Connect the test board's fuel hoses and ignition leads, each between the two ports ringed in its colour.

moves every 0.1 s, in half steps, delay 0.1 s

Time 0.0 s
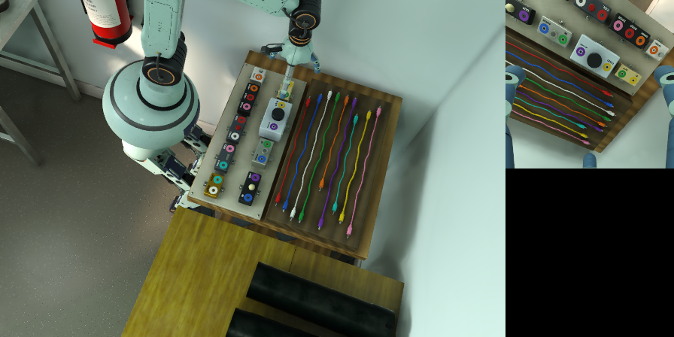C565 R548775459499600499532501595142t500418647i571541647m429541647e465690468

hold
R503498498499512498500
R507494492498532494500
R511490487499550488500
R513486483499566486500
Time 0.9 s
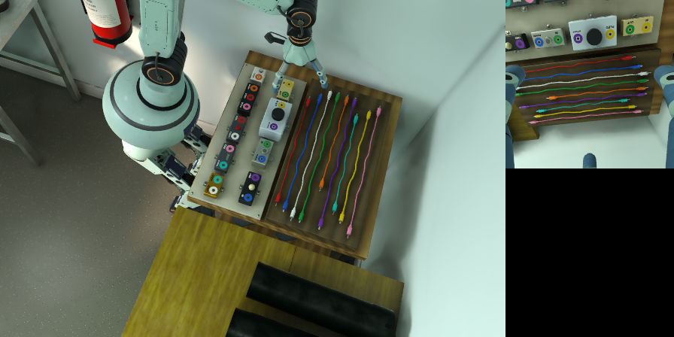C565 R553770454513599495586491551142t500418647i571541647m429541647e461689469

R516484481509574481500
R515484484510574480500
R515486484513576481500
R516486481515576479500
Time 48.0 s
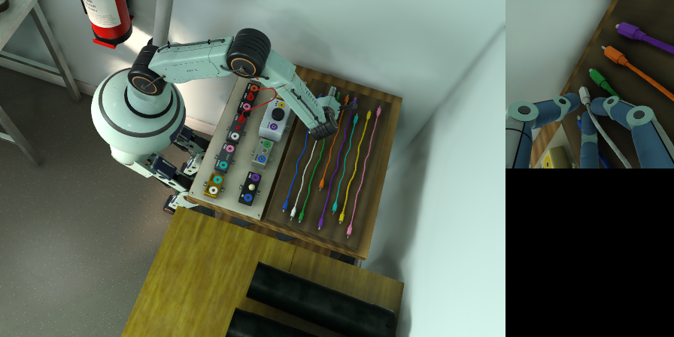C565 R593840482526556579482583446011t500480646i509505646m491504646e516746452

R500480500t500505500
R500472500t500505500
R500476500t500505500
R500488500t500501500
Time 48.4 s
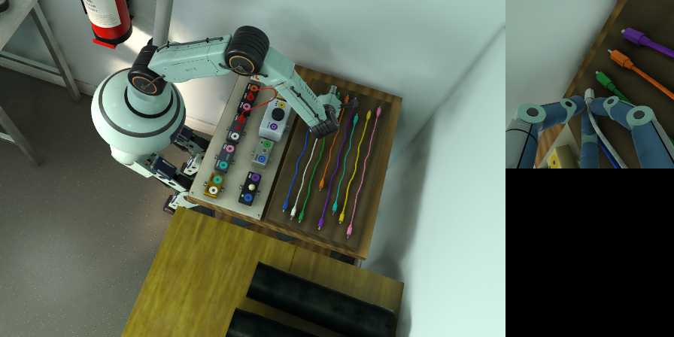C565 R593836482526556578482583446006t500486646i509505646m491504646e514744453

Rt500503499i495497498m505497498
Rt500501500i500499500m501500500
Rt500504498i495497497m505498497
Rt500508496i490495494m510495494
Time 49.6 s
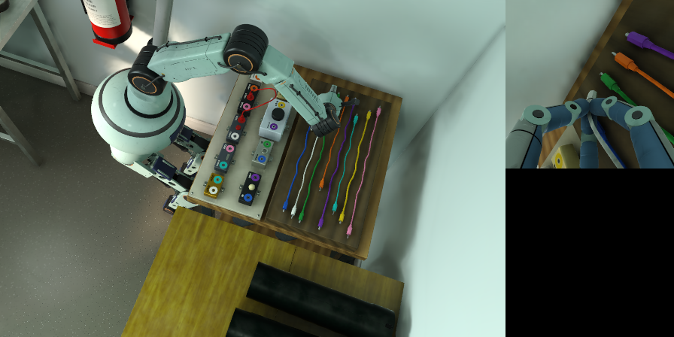C565 R593834482526556578482583446001t500491645i507504646m493503646e513743453

R492490496497500500500i488494493m512494493
R472472488486496498500i489494493
R450454479472492498500t500507496m511495493
R434436474462488498500i489495494m511495494
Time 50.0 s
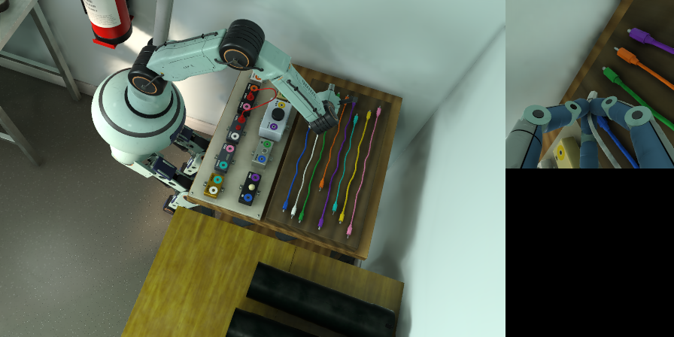C565 R589831480525562575484579440001t500491645i507504646m493503646e511739453

R423430470457486499500t500507497
R415434468454484501500
R411444466455482503500i490495494
R408456463454482504500
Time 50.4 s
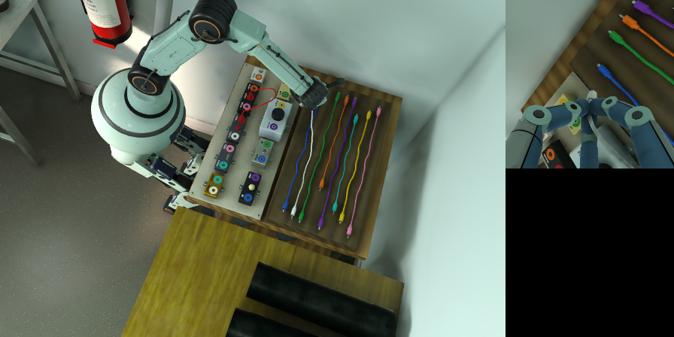C565 R572817472519582554493556418001t500491646i507504646m493503646e492722460

R402468460452480505500
R399482460456480508500
R398492458457480509500
R396498460455480510500
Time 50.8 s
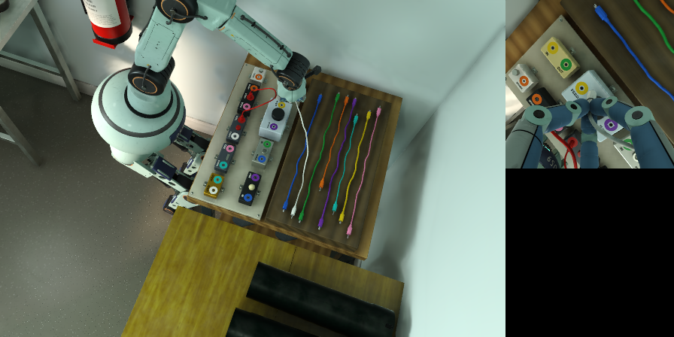C565 R551812463511596526504526404001t500491646i507504646m493503646e472712466

R396502462458480511500
R395508465465482510500
R395518468473486510500
R397528474482492509500
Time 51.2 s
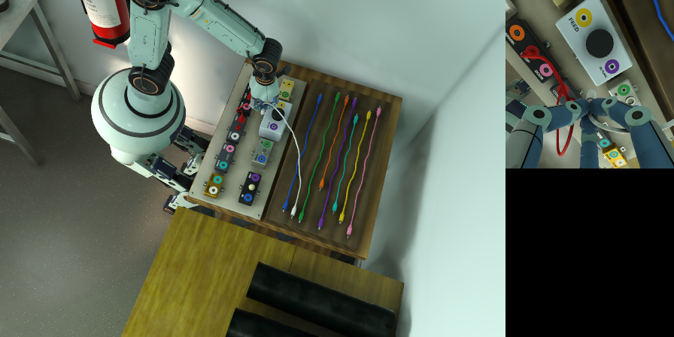C565 R528813454503600500517500401001t500491646i507504646m493503646e454707471

R406536480489496505500
R424544481
R450548479
R482542479
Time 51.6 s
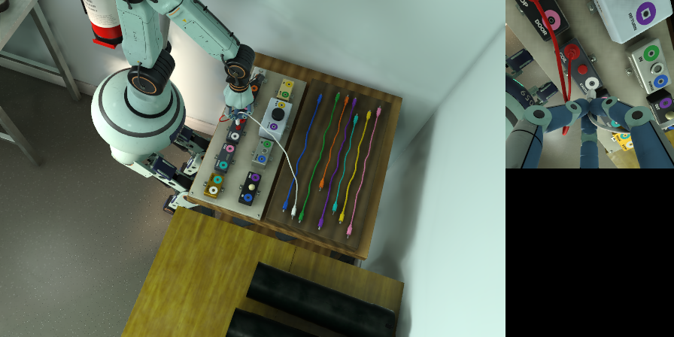C565 R509821449501600494520494402001t500491646i507504646m493503646e443706475

R503534480
R508526484
R507516490
R504508495
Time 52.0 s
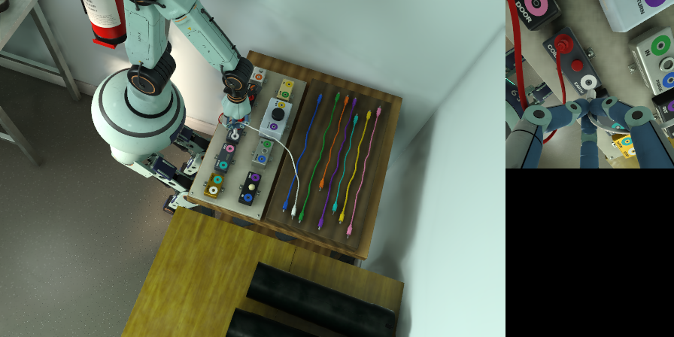C565 R509828445500600494520494402001t500491646i507504646m493503646e449707474

R500504497
hold
hold
R504506499515500507500
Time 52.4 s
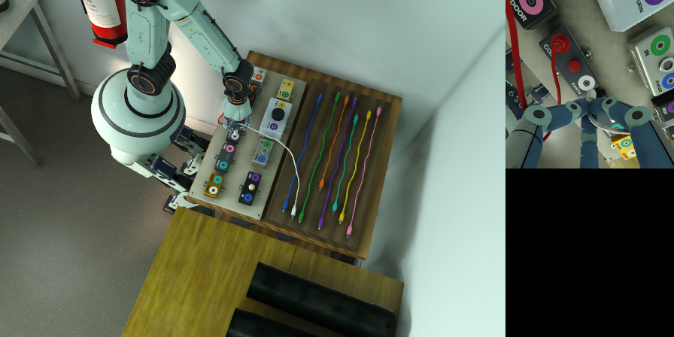C565 R510829444500600494520494402001t500491646i507504646m493503646e451707473

R507512500527500510500
R506510498520500507500
R502504499
R497504500
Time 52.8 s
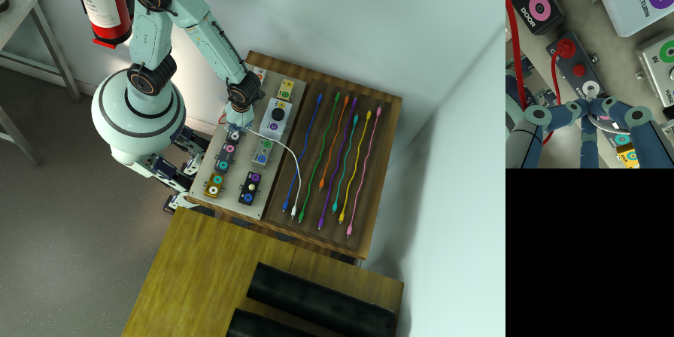C565 R510831445495600507520508402001t500491646i507504646m493503646e458708470

R496508498500500500500
R496512498
R496512498
R497510500
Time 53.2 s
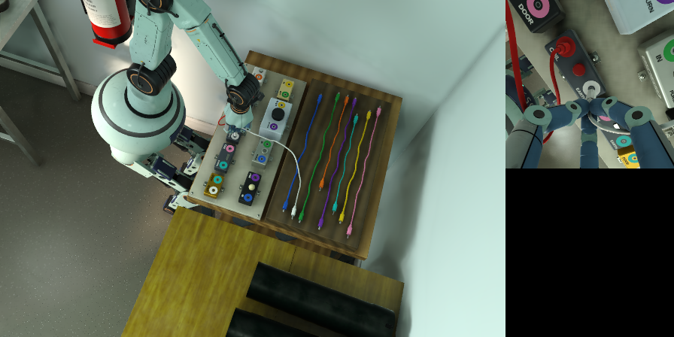C565 R510833444495600507520508402001t500491646i507504646m493503646e459708470

R500510500
R502510499
R501510502
R501506502
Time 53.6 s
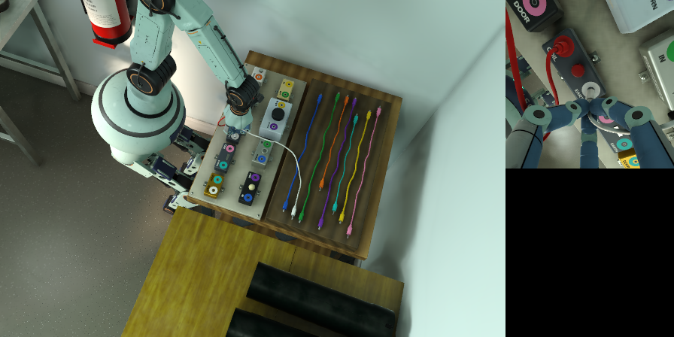C565 R510834444495600507520508402001t500491646i507504646m493503646e461708469

hold
hold
R498506501496500498500t500506497m510495495
R498508504491500494500i491495495m509495495
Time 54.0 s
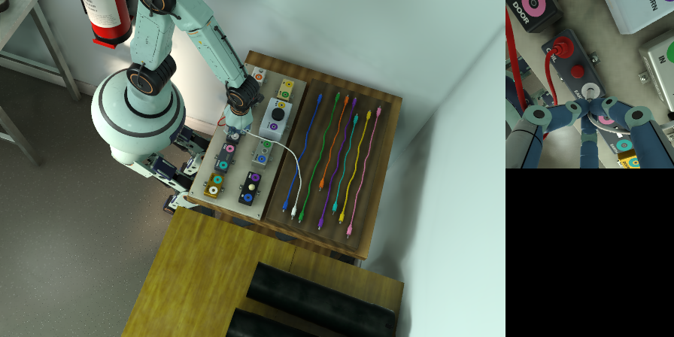C565 R510835444495600507520507402001t500491646i507504646m493503646e461708469

R498508504490500493500t500505497m509496495
R498510504492500493500
R500512503i492496496
R500514500t500507497i489495494m511495494
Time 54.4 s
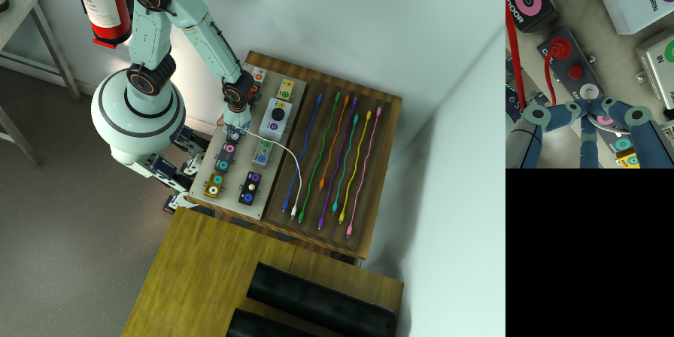C565 R510835445500600500520500402001t500491645i507503645m493503645e458708470

R498518501498500501500t500504498i494497497m506498497
R498518501i493497497m507497497
R498518501i494497497m506498497
R497522500t500504499
